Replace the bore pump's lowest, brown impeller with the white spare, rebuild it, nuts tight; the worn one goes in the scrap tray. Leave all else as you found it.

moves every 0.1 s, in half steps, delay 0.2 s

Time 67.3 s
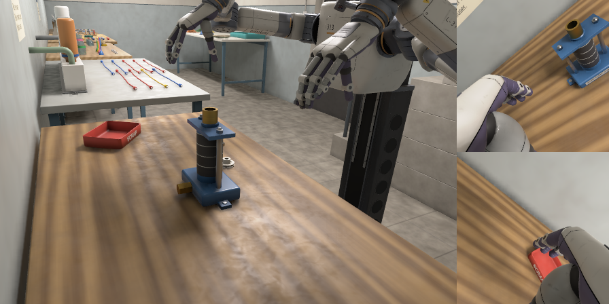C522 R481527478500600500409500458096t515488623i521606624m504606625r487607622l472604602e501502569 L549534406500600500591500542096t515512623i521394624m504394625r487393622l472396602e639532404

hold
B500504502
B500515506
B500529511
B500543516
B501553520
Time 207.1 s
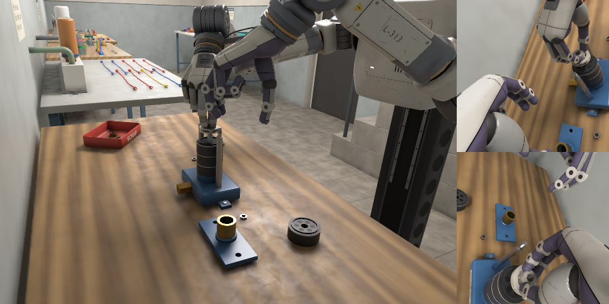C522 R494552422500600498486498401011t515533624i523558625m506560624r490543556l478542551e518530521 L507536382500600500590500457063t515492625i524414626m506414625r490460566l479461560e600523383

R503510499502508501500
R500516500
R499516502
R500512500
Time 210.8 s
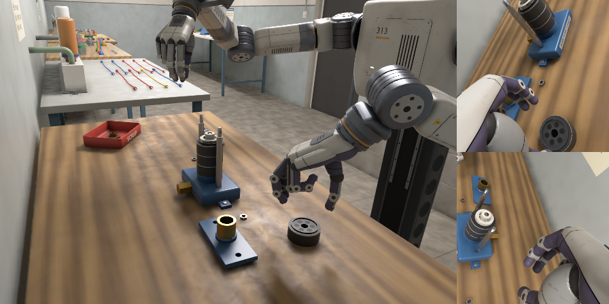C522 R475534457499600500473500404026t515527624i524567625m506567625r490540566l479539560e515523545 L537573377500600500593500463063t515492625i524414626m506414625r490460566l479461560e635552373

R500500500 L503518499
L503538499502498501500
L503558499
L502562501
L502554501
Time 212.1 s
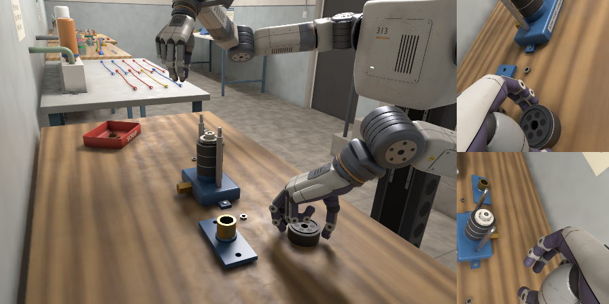C522 R475534457500600500473500404026t515527624i524567625m506567625r490540566l479539560e515523545 L538587377500600501593500464058t515490625i524417626m506417625r490460566l479461560e638558376

Lt500498500i499502500m500501500
Lt500488499i499506499m500504499r500499498l500499498
Lt501479497i499510499m500507498r500500497l500500497
Lt501477496i499511498m500509497r500500497l501500497
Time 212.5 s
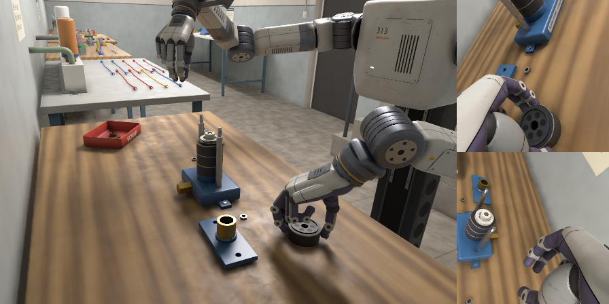C522 R475534457500600500473500404026t515527624i524567625m506567625r490540566l479539560e515523545 L538587377500600501593500464054t515489625i524420626m506420626r490460566l479461560e638558376

Lt502477496i499512499m500511498r500500497l501500497
Li499513498r500500497
L500496500r500500497l500500498
L500474500r500500497l500500498
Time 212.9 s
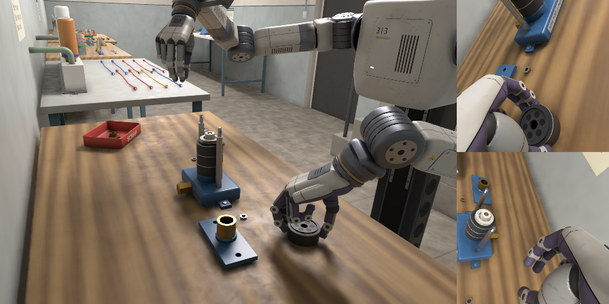C522 R475534457500600500473500404026t515527624i524567625m506567625r490540566l479539560e515523545 L538587377500600501593500464051t515486624i524420625m506420625r490460562l479461556e638558376

L497446501
L490418509r500499498l500499498
L481404520
L466402533
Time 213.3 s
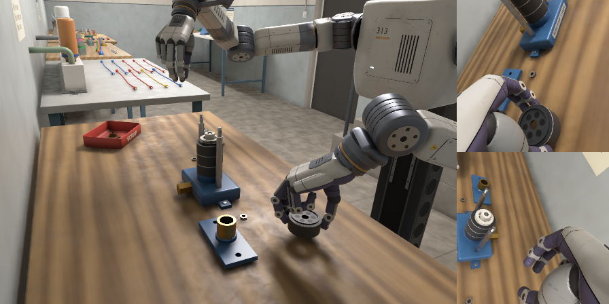C522 R475534457500600500473500404026t515527624i524567625m506567625r490540566l479539560e515523545 L538581377500600500593500464051t515486624i524421625m506420625r490460559l479460553e637556375

L454410546r499499499l500499499
L447416553
L444418554
L444418554r500499499l500499499
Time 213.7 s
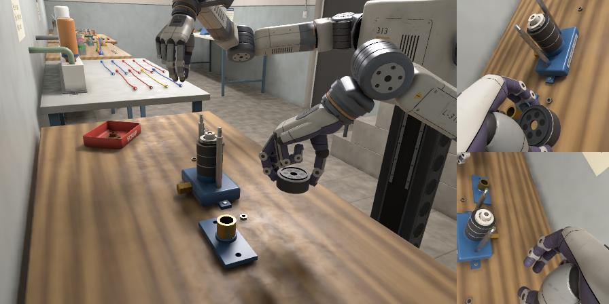C522 R475534457499600500473500404026t515527624i524567625m506567625r490540566l479539560e515523545 L531562385500600501593500464051t515486624i524421625m506420625r490459557l478459552e628549374

L443420556
L439432561
L432446567
L425466572
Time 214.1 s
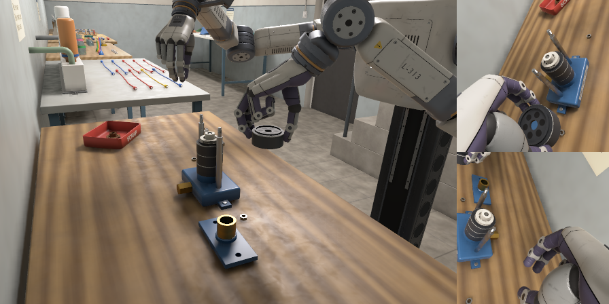C522 R475534457499600500473500404026t515527624i524567625m506567625r490540566l479539560e515523545 L519546395500600501593500464051t515486624i524421625m506420625r490458556l478458551e613540378

L422482575
L420494579
L423502578
L439528561
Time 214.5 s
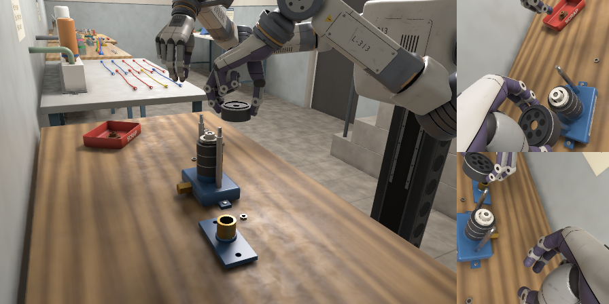C522 R475534457499600500473500404026t515527624i524567625m506567625r490540566l479539560e515523545 L505540410500600501593500464051t515486624i524421625m506420625r490458556l478458551e598532387

L459550539
L481558518
L493550506
L500528500
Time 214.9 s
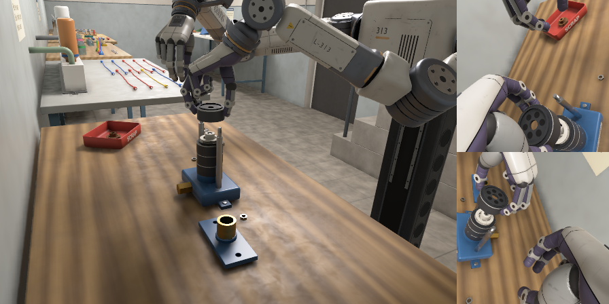C522 R475534458500600500473500404026t515527624i524567625m506567625r490540566l479539560e515523545 L494546421500600500593500464051t515486624i524421625m506420625r490458556l478458551e589530398

hold
hold
L502518501498500499500
L504536502496500500500
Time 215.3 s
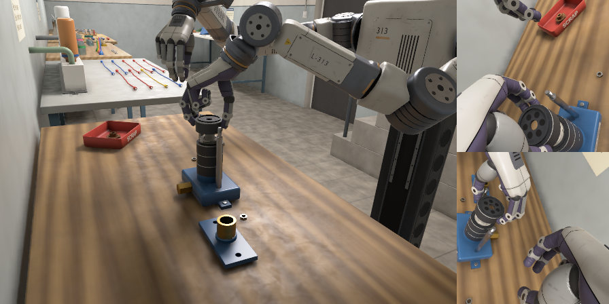C522 R475534457500600500473500404026t515527624i524567625m506567625r490540566l479539560e515523545 L493551421500600501593500464051t515486624i524421625m506420625r490458556l478458551e590534399

L504542502
L502532501
L500516500
hold
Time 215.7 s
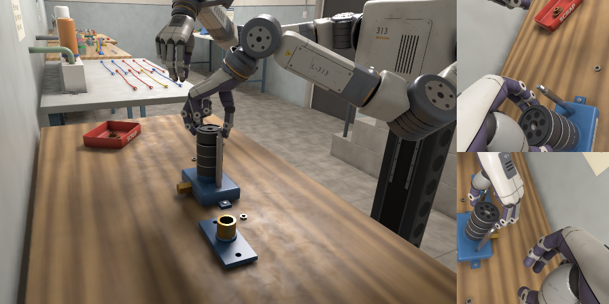C522 R475534457500600500473500404026t515527624i524567625m506567625r490540566l479539560e515523545 L494557421500600499593500464051t515486624i524421625m506420625r490458556l478458551e591537398

L500506500501500498500
hold
hold
L500502500t501488499i499506500m500506499
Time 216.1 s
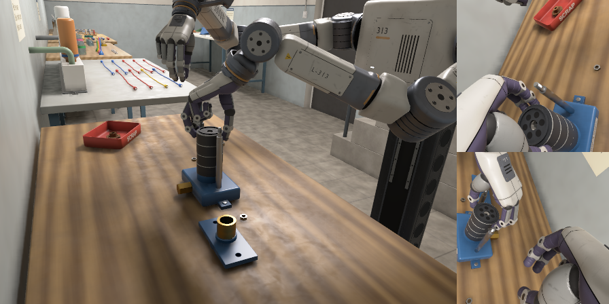C522 R475534457499600500473500404026t515527624i524567625m506567625r490540566l479539560e515523545 L494558421500600499593500464051t515486624i524421625m506420625r490458556l478458551e591538399

L500500500t500499500i500500501m500501500
L500498500t500502500i500498500m500498500
L500492500t500504500i500496500m500496500
L500470500t500505500i500494499m500494500r500501502l500501501
L501446498r500503503l501502505
L503426482500494500500t500502500i500498500m500498500r500501506l500501503e496456485
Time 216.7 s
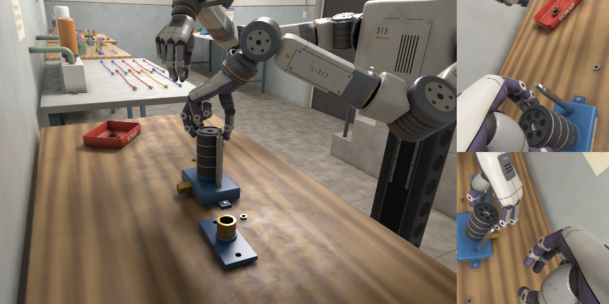C522 R475534457500600500473500404026t515527624i524567625m506567625r490540566l479539560e515523545 L494558421500600499593499464056t515489625i524418626m506418625r490458556l478458551e591537399

L509424460500488500500r500500504l501501505
L512446427500480500500t500499500r500500503l501501504
L518476403500476500500r500500502
L519498391500472500500r500500502l500500502
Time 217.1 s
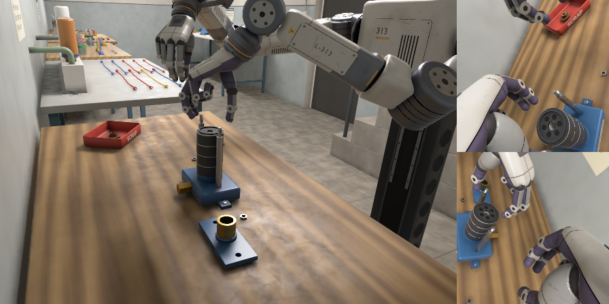C522 R475534458500600500473500404026t515527624i524567625m506567625r490540566l479539560e515523545 L494545418500600499594500467064t515493625i524414625m506414625r490460562l478460555e590530396

L519508391500472500500r500500502l500500502
L518528399500472500500r500500502
L517548405500474500500r500500502
L516572418500478500500
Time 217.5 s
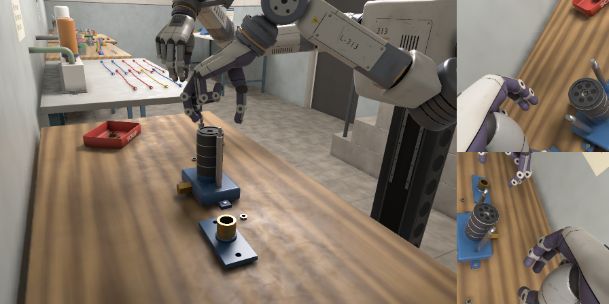C522 R475534457500600500473500404026t515527624i524567625m506567625r490540566l479539560e515523545 L498543398500600499599500484063t515492625i524414625m506414625r490460564l479461559e595529389

L512582431500482500500
L510586441500484500500
L509578449500486500500
L508560462500490500500
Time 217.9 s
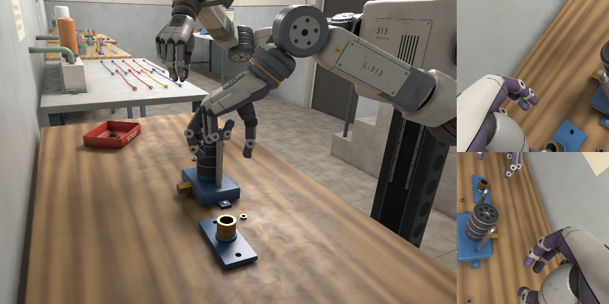C522 R475534457499600500473500404026t515527624i524567625m506567625r490540566l479539560e515523545 L501555381500600500600500500063t515492625i524414625m506414625r490460566l479461560e602535385

L504542476500494500500
L501520487
hold
L501500498
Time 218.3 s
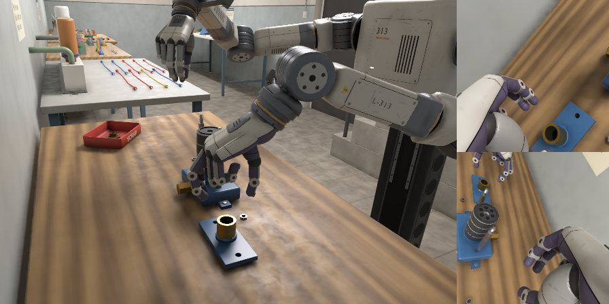C522 R475534457500600500473500404026t515527624i524567625m506567625r490540566l479539560e515523545 L503567373500600500600500507063t515492625i524414625m506414625r490460566l479461560e605540384

hold
hold
L500518500t500490500i500505500m500505500
L500540500499502502500
L500558500499504502500t500496500i500505500m500505500
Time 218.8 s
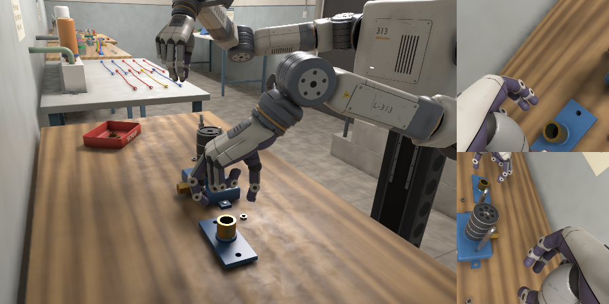C522 R475534457500600500473500404026t515527624i524567625m506567625r490540566l479539560e515523545 L503569372500600500600500508063t515492625i524414625m506414625r490460566l479461560e605540384

L500562500500506500500t500498500i500505500m500505500
L500552500t500501500i500501500m500501500
L500538500t500493499i499503500m500503499r500500499l500500499
L499520502t500499500i500502500m500503500r499500500l500501500
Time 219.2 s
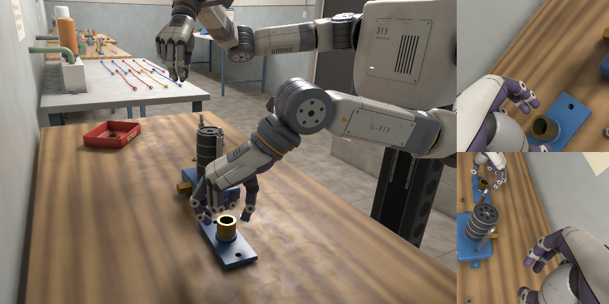C522 R475534457500600500473500404026t515527624i524567625m506567625r490540566l479539560e515523545 L503579372500600500600500505048t515484625i524421625m506421625r490460566l479461560e606544385

Lt500493499i500505499m500505499r500500499l500500499
Lt500502500i500501500m500501500r500500501l501500500
hold
hold
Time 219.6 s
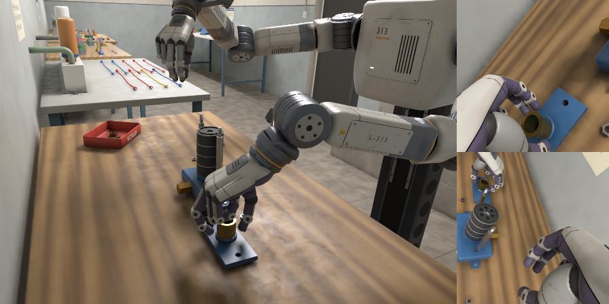C522 R475534457499600500473500404026t515527624i524567625m506567625r490540566l479539560e515523545 L503583372500600500600500505039t515479624i524425625m506425625r490460565l478461559e606546386

Lt500489500i500512500m500511500
hold
Lt500493500i500505500m500507500
Lt501494498i500502499m500501499r500500499l500500499
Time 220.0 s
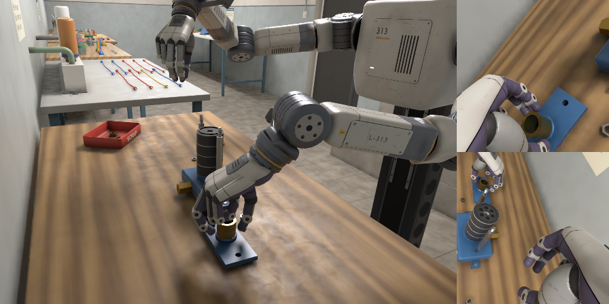C522 R475534457500600500473500404026t515527624i524567625m506567625r490540566l479539560e515523545 L503583372500600500600500505031t515476624i524430626m506430625r490460566l479461560e606546386

Lt502483495i499507497m500506497r500500497l500500498
Lt503473491i498513496m500511495l500500497
Lr500500497
Lt502474491i498514496m500513495r500500497l501500497
L500484500r500500497e501488492
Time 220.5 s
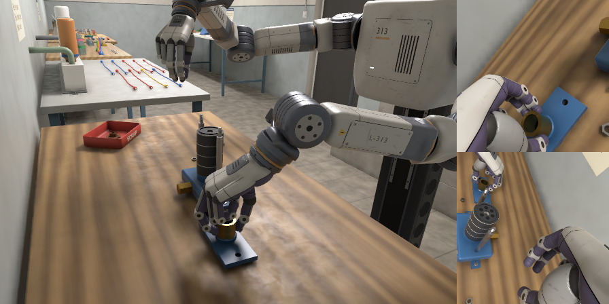C522 R475534457500600500473500404026t515527624i524567625m506567625r490540566l479539560e515523545 L503583372500600500600500505025t515473624i524433625m506433624r490460564l479461558e606546386

L500458500r500500497l501499498
L498422506r500500497l500500498
L497394518
L495384533r500499498l500500498
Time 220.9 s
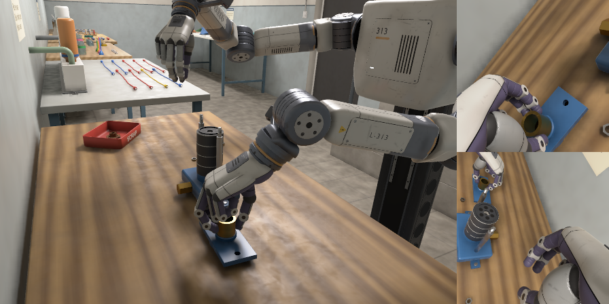C522 R475534457500600500473500404026t515527624i524567625m506567625r490540566l479539560e515523545 L503581372501600500600500505025t515473624i524433625m507433624r490460560l479460555e607545385

L493384541
L493390547500498500500
L491392551r500499499l500499499
L489404565
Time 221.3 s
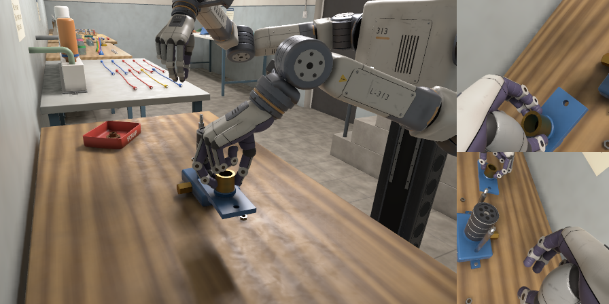C522 R475534457500600500473500404026t515527624i524567625m506567625r490540566l479539560e515523545 L502560377500600500600500505025t515473624i524434625m507433624r490460558l479460552e604537384

L487422581
L483450599500498500500t503474491r499499499l500499499
L479474609
L478490611e471496537
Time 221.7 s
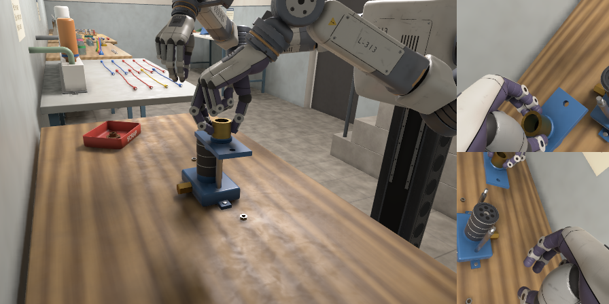C522 R475534457500600500473500404026t515527624i524567625m506567625r490540566l479539560e515523545 L500542390500600500600500506024t515473624i524434625m507433624r490459557l479459551e598529387

L480496611500498500500
L484502593
L489510571
L493512541
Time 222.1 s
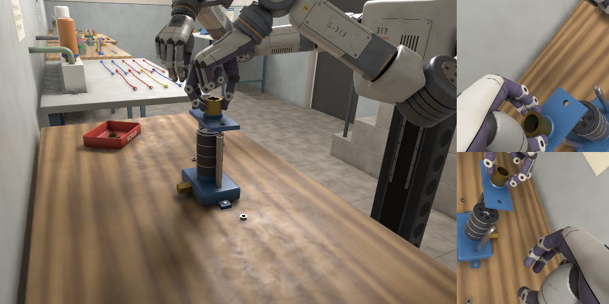C522 R475534457500600500473500404026t515527624i524567625m506567625r490540566l479539560e515523545 L495539411500600500600500507025t515473624i524434625m507433624r490458556l478458551e591528394

hold
hold
hold
hold
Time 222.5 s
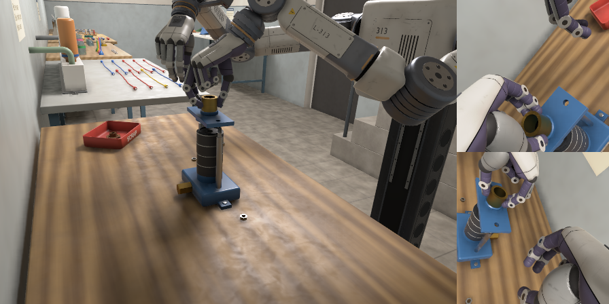C522 R475534457500600500473500404026t515527624i524567625m506567625r490540566l479539560e515523545 L493541421500600500600500508025t515473624i524434625m507433624r490458556l478458551e588529399

L502500501503494499500
L502506501504490500500
L502512501
L502516501
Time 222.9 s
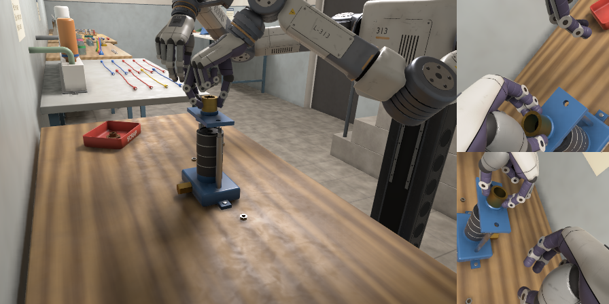C522 R475534457500600500473500404026t515527624i524567625m506567625r490540566l479539560e515523545 L494541421500600500600500509025t515473624i524434625m507433624r490458556l478458551e588529399

L502518501501500498500
L502520501
L500520500t504474490r500499499
L500518500
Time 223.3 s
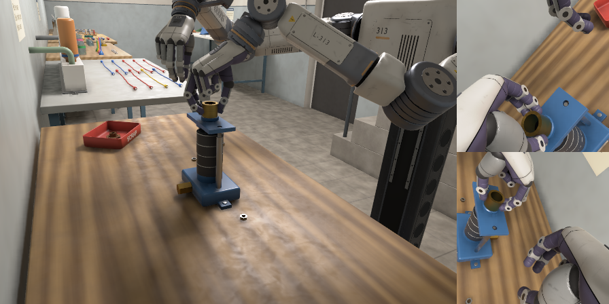C522 R475534457500600500473500404026t515527624i524567625m506567625r490540566l479539560e515523545 L494545421500600502599499512025t515473624i524434625m507433624r490458556l478458551e589532399

hold
L502506501
L500506500500500500500
hold
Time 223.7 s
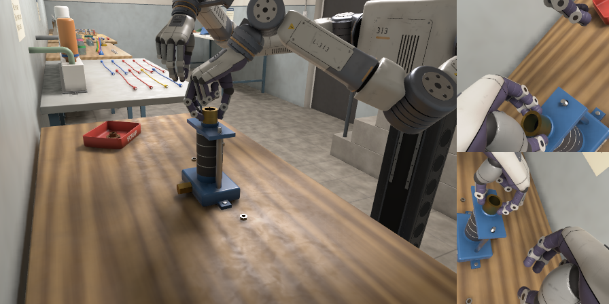C522 R475534457499600500473500404026t515527624i524567625m506567625r490540566l479539560e515523545 L494548421500600502599499512024t515472624i524433625m507433624r490457556l478458550e589533399

hold
L500504500t502487496i499507498m499506498
L500500500t500501500i500501500m500501500
L500498500t500502500i500498500m500498500
L500492500t500503500i500496500m501496500
L502472501t500508500i500491500m500491500r500501502l500501501
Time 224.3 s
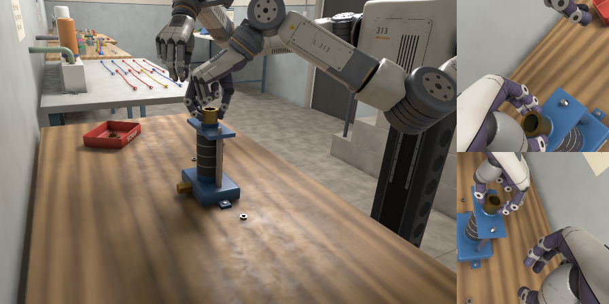C522 R475534457500600500473500404026t515527624i524567625m506567625r490540566l479539560e515523545 L494548421500600502599500512026t515474624i524433625m506432624r490457556l478458550e589534399

L502450501t500509500m500491500r500502506l501502505
L499444502t500506500m500496500r500501504l500501504
L500454500l501502504
L500474500t500500501i499500500m500501501r500501505l501501504
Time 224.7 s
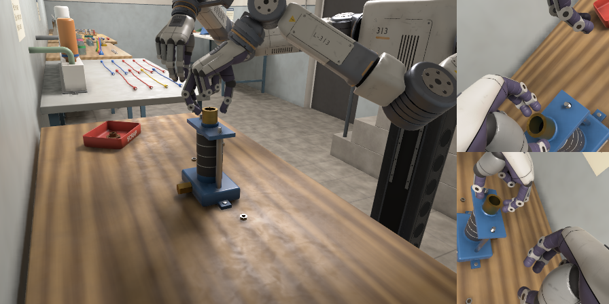C522 R475534457500600500473500404026t515527624i524567625m506567625r490540566l479539560e515523545 L494543421500600502599500512042t515481624i524425625m507424625r490459558l478460552e588531399

L500488500r500501505
Lr500500504l500499503
Lr500500502l500500501
Ll500500501
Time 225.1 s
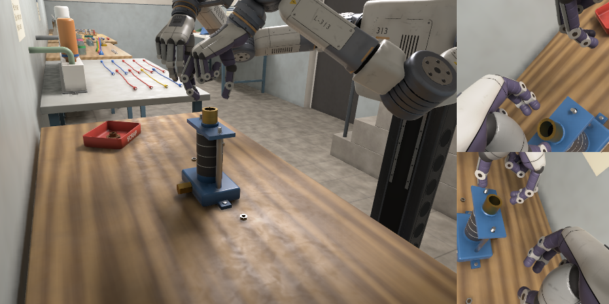C522 R475534457499600500473500404026t515527624i524567625m506567625r490540566l479539560e515523545 L494537421500600502599499512045t515483624i524424625m507423625r490460564l479461558e587527400

Li500499501m500501499
Lt500507501i499491502m499510495
Lt500517501i496481501m498523480
Lt500524499i494476498m499529462
Lt501521497i494481496m501520459
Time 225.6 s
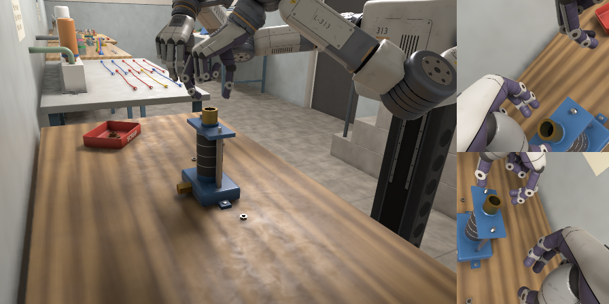C522 R475534457500600500473500404026t515527624i524567625m506567625r490540566l479539560e515523545 L494536421500600502599499512048t515487625i523417627m506431622r490460566l479461559e587527400

Lt500513497i495490497m501506476
Lm501503491
Lm500501495
hold
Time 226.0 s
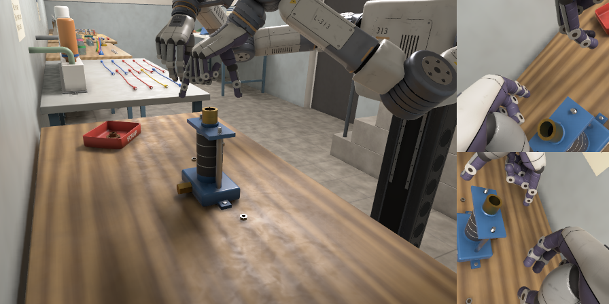C522 R475534457500600500473500404026t515527624i524567625m506567625r490540566l479539560e515523545 L494536421500600502599499512071t515511623i515394624m506455579r490460566l479461559e587527400

Rt500499500i499502501m500499500
Rt500491502i498511503m499493496
Rt500477502i496525502m499479477
Rt501468500i496531499m500478462
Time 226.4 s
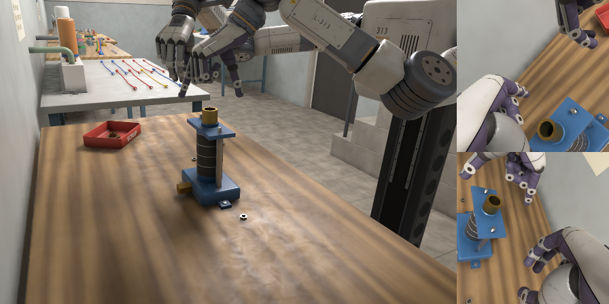C522 R475534457500600500473500404027t515526624i523569626m506567625r490540566l479539560e515523545 L494536421500600502599499512072t515512623i515394624m506457574r490460566l479461559e587527400

Rt500471497i494525496m502488460
Ri495513496m501497478
Rt500493498m500498491
Rm500500495
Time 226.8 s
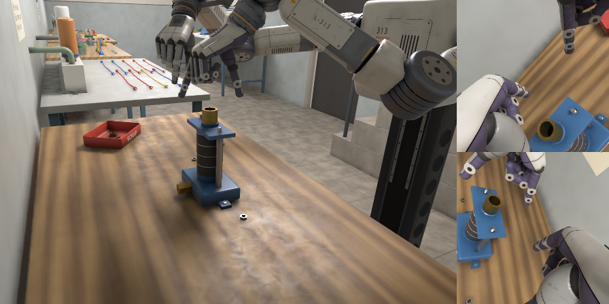C522 R475534457500600500473500404067t515492624i517603625m506544581r490540566l479539560e515523545 L494536421500600502599499512072t515512623i515394624m506457574r490460566l479461559e587527400

hold
R500504500t500508501i499492500 L503502493t500486502i500508502
R500518504499504497500t500512501i500488500 L513504471504504500500t500483500i500512502
R501536507498508495500t500513501i500489499e504514521 L527506442509510499500t500485497i500513501
